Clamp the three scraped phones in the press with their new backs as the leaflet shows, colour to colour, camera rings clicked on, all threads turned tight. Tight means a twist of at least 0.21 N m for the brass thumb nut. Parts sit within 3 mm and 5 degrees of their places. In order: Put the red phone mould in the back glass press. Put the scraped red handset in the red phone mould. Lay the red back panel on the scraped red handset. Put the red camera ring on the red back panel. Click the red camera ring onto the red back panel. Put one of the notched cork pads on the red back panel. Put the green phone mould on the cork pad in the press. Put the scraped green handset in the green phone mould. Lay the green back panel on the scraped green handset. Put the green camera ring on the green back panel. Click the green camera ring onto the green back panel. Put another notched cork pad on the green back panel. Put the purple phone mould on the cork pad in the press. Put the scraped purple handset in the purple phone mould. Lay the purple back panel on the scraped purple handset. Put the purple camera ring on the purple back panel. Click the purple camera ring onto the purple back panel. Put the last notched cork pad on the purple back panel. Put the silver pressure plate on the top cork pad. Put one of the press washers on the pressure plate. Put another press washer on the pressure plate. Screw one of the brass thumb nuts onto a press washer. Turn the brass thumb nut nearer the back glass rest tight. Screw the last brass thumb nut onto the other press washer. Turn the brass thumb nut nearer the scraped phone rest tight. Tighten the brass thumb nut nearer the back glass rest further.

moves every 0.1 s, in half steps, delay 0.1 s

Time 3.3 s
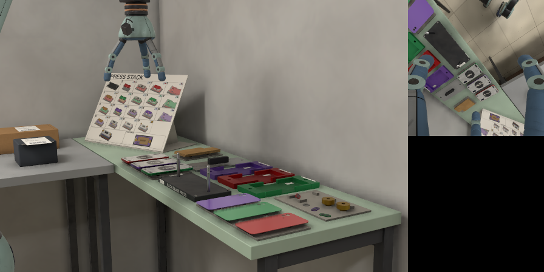C510 R457518587500600499422500563142t500418647i571541647m429541647e402444521

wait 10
B504499500
B514498500
B528496500
B540494500
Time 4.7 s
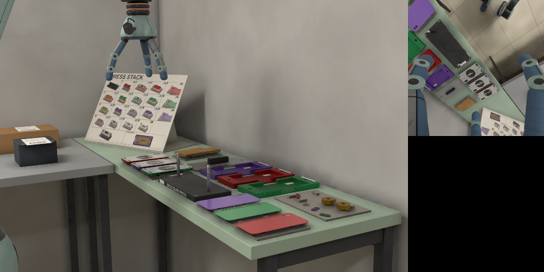C510 R458517588500600500422500563142t500418647i571541647m429541647e404444522

B550492500
B557490500
B559490500
B559491501
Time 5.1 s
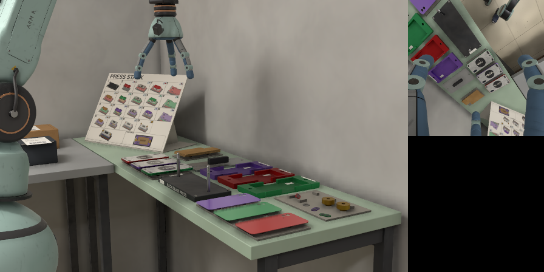C510 R474518603500600500422500563142t500418647i571541647m429541647e420444537

B555491501
B547492500
B537494500
B524496500
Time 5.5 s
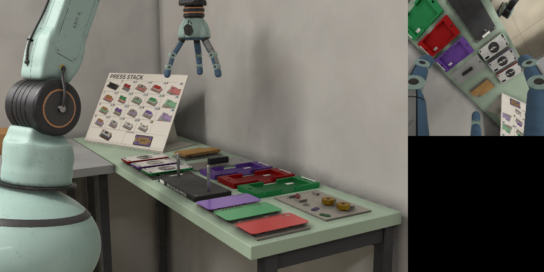C510 R494518621500600499422500563142t500418647i571541647m429541647e438444553

B511498500
hold
hold
hold
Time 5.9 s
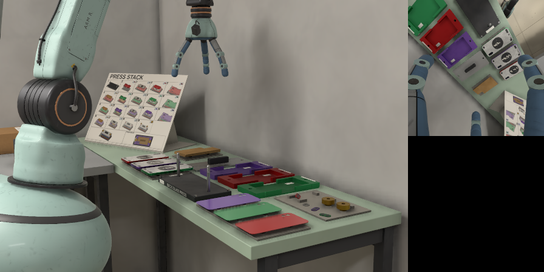C510 R497518624500600499422500563142t500418647i571541647m429541647e443444558

hold
hold
hold
hold
R497520484500518500500t500509500i492495500m508495500
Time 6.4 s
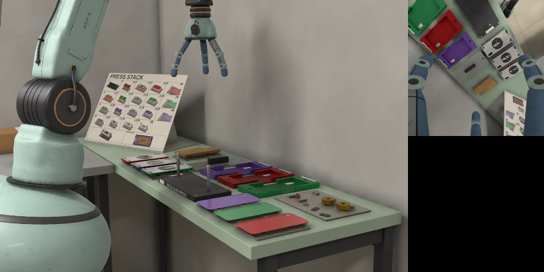C510 R497518624500600499422500563142t500418647i571541647m429541647e443444557

R494538468500538500500t500508502i494496503m506497503
R493544461500548500500t500518504i476486505m524486505
R494544462500552500500t500501499i498499499m502499499
R496542464500552500500i503502497m497502497
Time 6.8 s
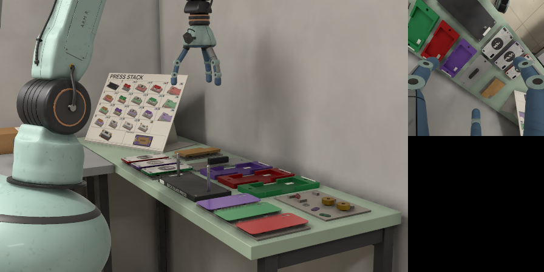C510 R496525618500600500439500579126t500429649i561535650m439535650e441443554

R495540466500552500500t500495497i507505496m493504496
R494538468500554500500t500502500i501501499m499501499
R494538468500554500500t500521502i474485501m526485501
R494536470498552499500t500501499i500500499m500500499
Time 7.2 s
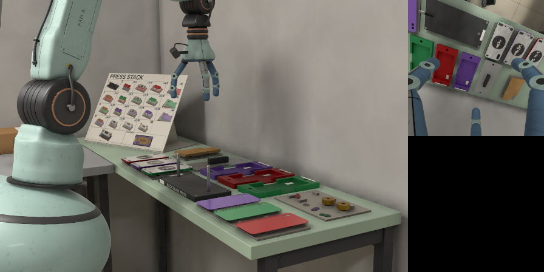C510 R495534611500600500475500597127t500428647i561536647m439535647e439441551

R496536471498552499500
R496536471500554500500
R496536471500554500500t500497500
R494536468500554500500
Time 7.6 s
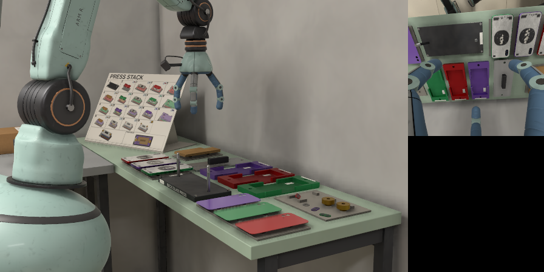C510 R494542604500600499515501599122t500430646i559534647m441534647e438441550

R494536468500552500500
R494538468500552500500
R494540468500554500500
R495542466500554500500
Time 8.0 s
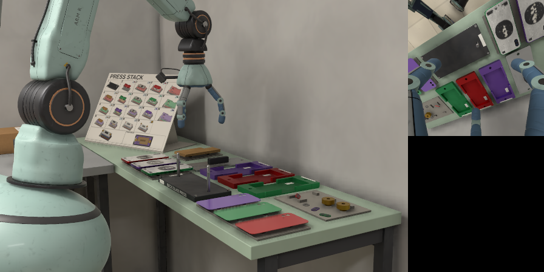C510 R493549598500600499549501587125t500430647i561535646m439535646e438440549

R494544464500552500500
R494544464500546500500
R494538468500538500500
R499522480500522500500
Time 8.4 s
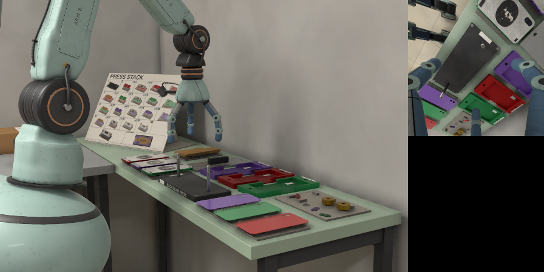C510 R491560590500600500582500558125t500430647i561535646m439535646e439441549

R500508494
hold
hold
R523498502498522499500
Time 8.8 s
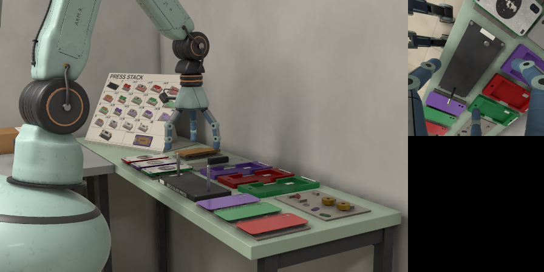C510 R491563587500600500587500549125t500430647i561535646m439535646e440441549

R547498506500544500500
R555500507500554500500
R551502506500556500500
R547500506500556500500
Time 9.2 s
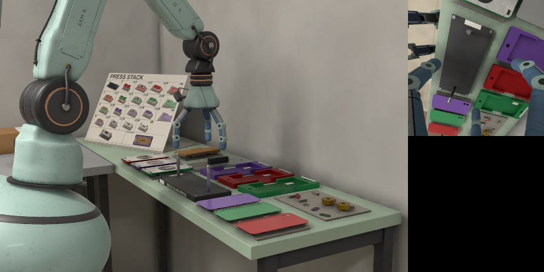C510 R497562588500600500595501530125t500430647i561535646m439535646e444443552

R547498506501558498500
R545500505501558498500
R543500505500556500500
R542500507500556500500
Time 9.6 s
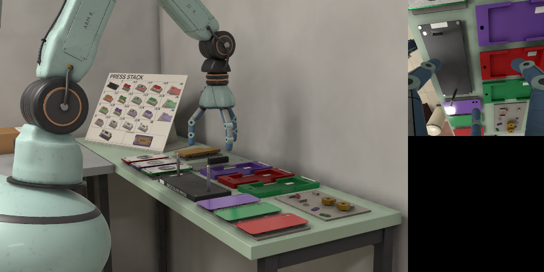C510 R509562589499600500598500481125t500430647i561535646m439535646e451446554

R542500507498558499500
R545500505499558497500
R545500503501556498500
R547502506500556500500
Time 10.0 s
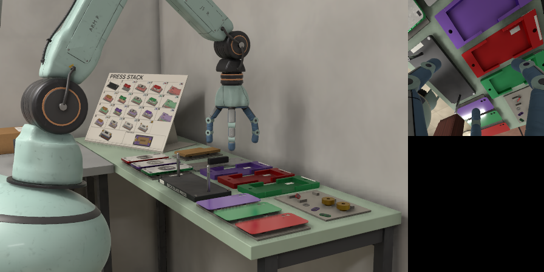C510 R518562590499600499581500441125t500430647i561535646m439535646e457449557

R549508507500554500500
R541520504500542500500
R528536504501528498500
R516560503501514498500
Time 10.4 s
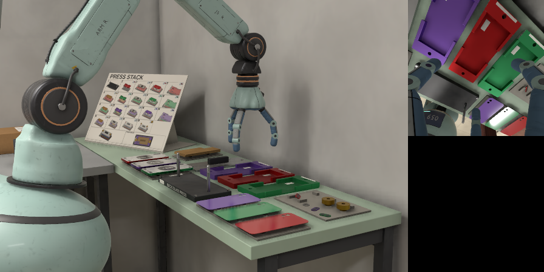C510 R528565592499600499553500415125t500430647i561535646m439535646e464454559

R506578502
R500576500
R498564499
R498536499
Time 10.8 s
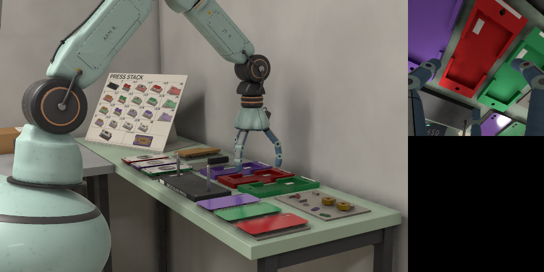C510 R530579592499600499547500412125t500430647i561535646m439535646e471460563

R500512500
hold
R500500500
R500502500
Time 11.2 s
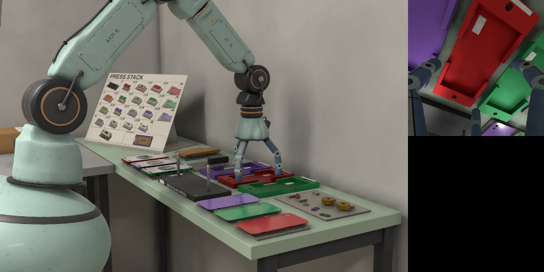C510 R530584592499600499547500412125t500430647i561535646m439535646e473462564

R500510500
R500520500
R500524500
R500522500501500498500
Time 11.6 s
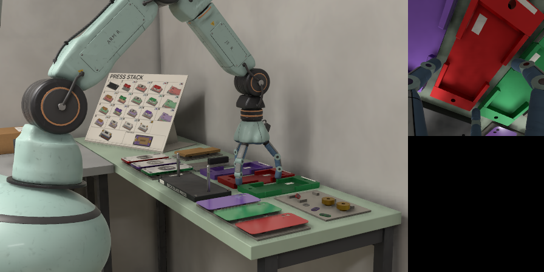C510 R530587592499600499547500412125t500430647i561535646m439535646e474464565

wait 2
R501502498
hold
Ri500500501
hold
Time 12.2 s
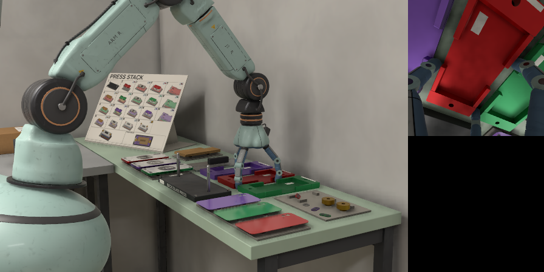C510 R530589592500600500547500412125t500430647i562535647m439535646e475465565

Rm500501501
Ri499500500
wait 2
Rt500515502i496498500
Rt500521503m505498500
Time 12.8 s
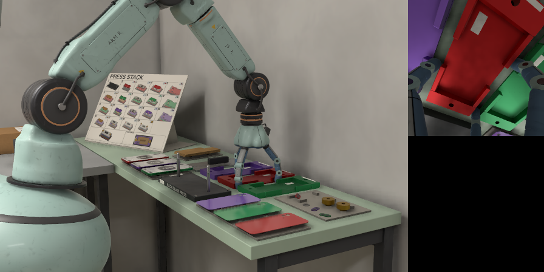C510 R530589592500600499547499412124t500430647i560535647m439535647e475465565

Rt500525502m505498499
Rt500525501i497497499
Rt500525501i496494499m504494499
Rt500525501i495490500m506489501
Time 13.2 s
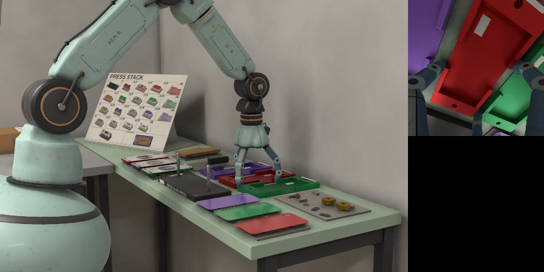C510 R530589592500600501547501412119t500438649i558537646m441538646e475465565

R501504498i493486501m508484501
Rt500525500i492482502m510479502
Ri492480502
hold
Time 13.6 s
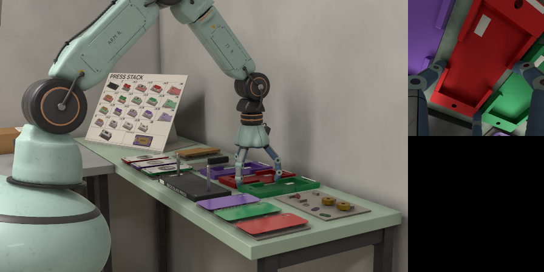C510 R530589592499600501547501412117t500438650i558536646m441536645e475464565

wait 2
R500496500i498497501m502496501
R500484500i497496501m504493502
R499470502i495493501m506489502
R500458500i494486501m508482502
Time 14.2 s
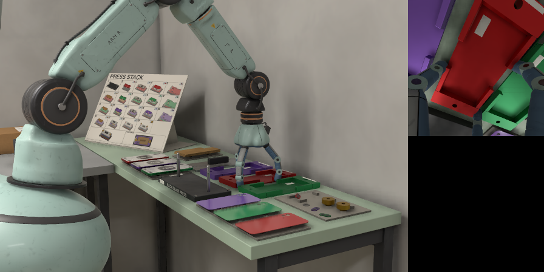C510 R530588592500600500547500412118t500440650i558538646m441539646e474464564

R500456500i493481501m510479502
R500458500t500524500i492480502m510479502
R500474500
R500490500
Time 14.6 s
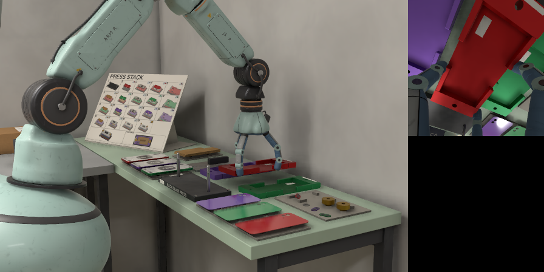C510 R530579592500600500547500412117t500439651i557537646m441537646e471460563

hold
hold
R500472500
R498446499
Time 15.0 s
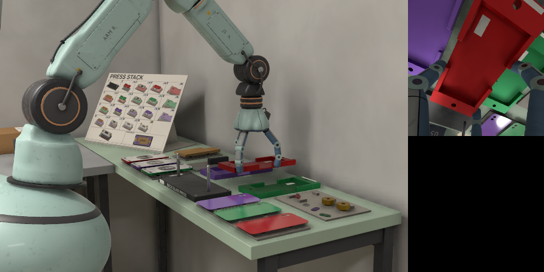C510 R530578592500600499547500412117t500437651i557535647m441536646e470460562

R492440497500494500500
R486450493500486500500
R475468487500472500500
R464480481500458500500
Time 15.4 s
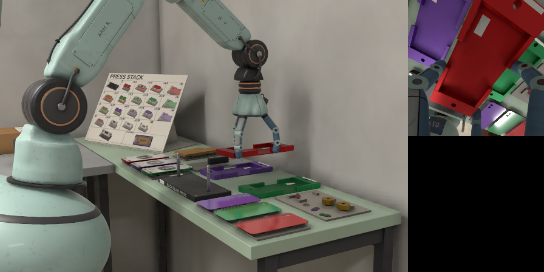C510 R529567591500600499552499414117t500437651i557535647m441536646e465455560

R461490480501450503500
R460496481501448503500
R464500483499448502500
R466498483499448502500
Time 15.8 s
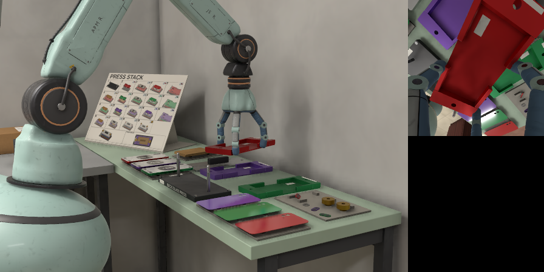C510 R522565587499600500575500434117t500437651i557535647m441536646e459450556

R466498483501448503500
R464498483501446503500
R466498482501446503500
R466498482502446501500
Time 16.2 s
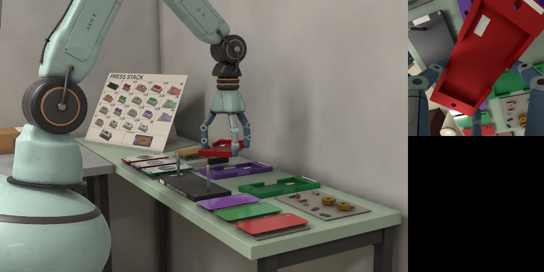C510 R513565583498600499596502474117t500437651i557535647m441536646e454447554

R464498483501446503500
R464498483501448503500
R462500480501448503500
R461500480501448503500
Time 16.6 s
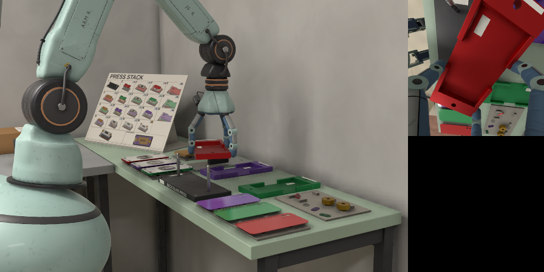C510 R506565580497600499600503509117t500437651i557535647m441536646e449444551

R466502483501458503500
R474506489501470503500
R486506493501484503500
R495500496501494503500
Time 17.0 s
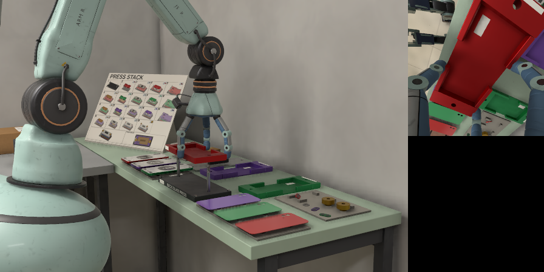C510 R498566576496600499589504545117t500437651i557535647m441536646e444442549

R498498499
R500498500500500500500
hold
hold
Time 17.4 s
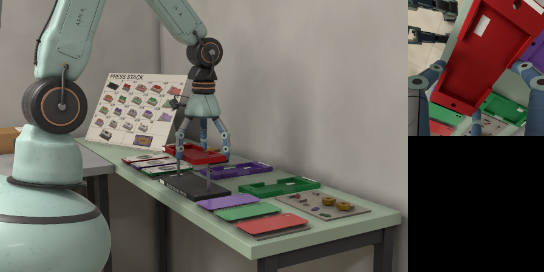C510 R497566575496600499588504547117t500437651i557535647m441536646e444442549

R499504502
R499508502
R500510500
R500510500
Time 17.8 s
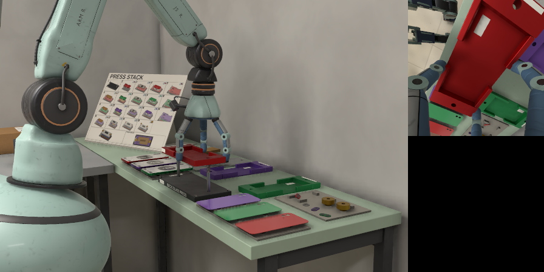C510 R497567576496600499588504547117t500437651i557535647m441536646e445442549

R500508500
R498508499
hold
R500500500
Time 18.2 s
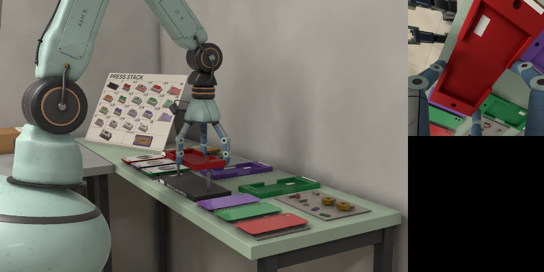C510 R497570576496600499588504547117t500437651i557535647m441536646e446443550

hold
hold
R500516500
R500536500
R500546500
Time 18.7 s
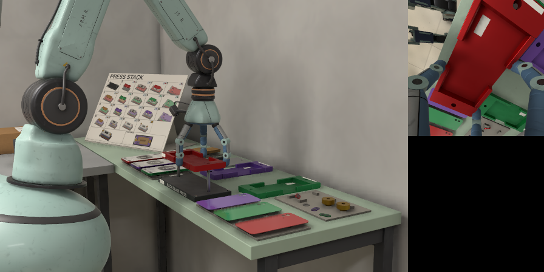C510 R497572575496600499588504547117t500437651i557535647m441536646e448444551

R500544500
R499536497
R501528498
R500520500
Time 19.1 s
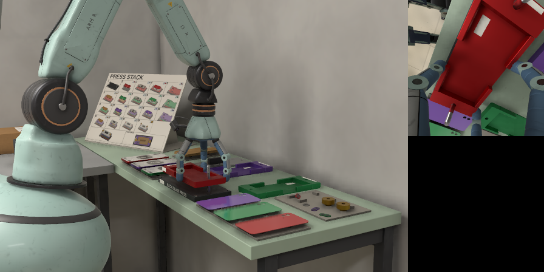C510 R497581575496600499588504547117t500437651i557535647m441536646e454447555

R500514500
R500506500
hold
hold
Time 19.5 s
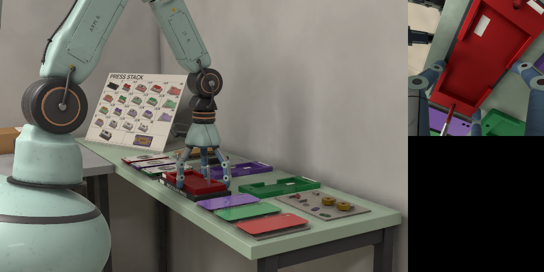C510 R497585575496600499588504547117t500437651i557535647m441536646e457449556

R500500500t500521501i500498500m502498500
Rt500507501i500499500m501499500
Rt500498500i501500500m499500500
Rt500495500i503499501m497499501
Rt500494500i504500501m496500501
Rt500492498i506501500m495500500
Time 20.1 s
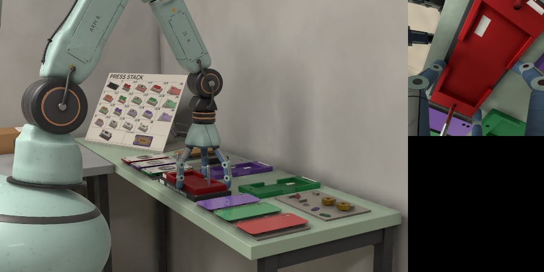C510 R497585575496600499588504547121t500436651i558538647m440538646e457449556

Rt500493497i506500500m496500500
Rt500495497i503499500m498499500
R500498500t500497498
R498486499
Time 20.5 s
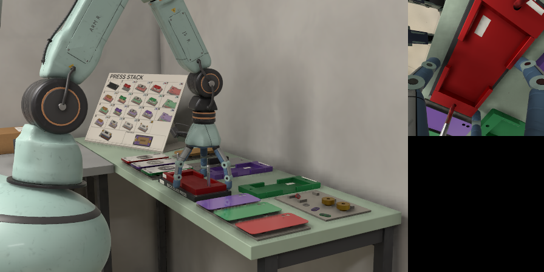C510 R497585575496600499588504547134t500427649i565539647m435539646e457449556

R498470499t500499499
R500448500i500499499
R500432500m501499500
R500432500m501500500
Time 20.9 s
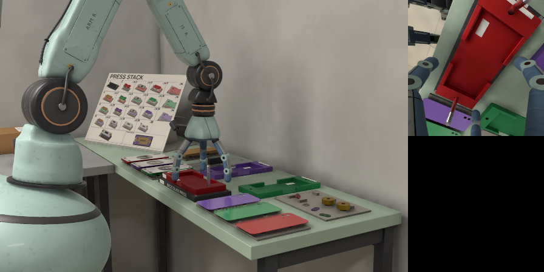C510 R497580575496600499588504547135t500425647i565538647m434538646e452446554

R500444500
R500468500
hold
hold
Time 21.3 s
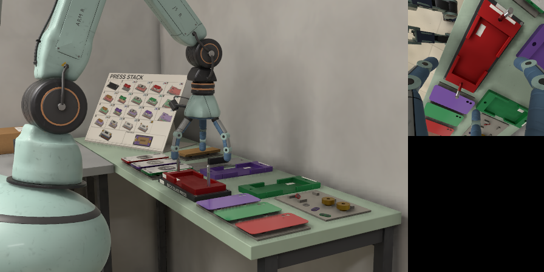C510 R497567575496600499588504547134t500425647i565537646m435538647e444442549

hold
R494496511500504500500t500512500i488494501m510494500
R485490524500510500500
R472492547500520500500i489494500m510494500
